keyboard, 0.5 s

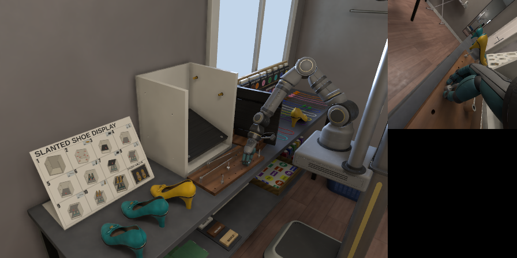R 275 744 1115, 0 100 0, -66 0 -75, 15, tips 13 26 104, 20 54 105, 5 53 105. Base. Camera 773, 1 45 89, 100 -2 0

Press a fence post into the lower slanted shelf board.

> x15 thumb 0 2 0 index 0 -5 0 middle 0 -4 -1
